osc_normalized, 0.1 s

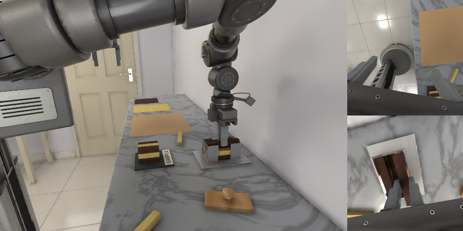R 554 -236 75, 4 -2 -100, -34 -94 0, 16. L 323 343 324, 0 0 -100, 76 -65 0, 110. Base. Camera 138 -667 352, 45 84 -30, 87 -49 -3

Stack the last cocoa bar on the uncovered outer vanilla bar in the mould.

[-0.002, -0.008, -0.017, 0.006, 0.005, 0.000, 0.81, 0.000, 0.000, 0.000, 0.000, 0.000, 0.000, -1.00, 0.000, 0.000, 0.000]
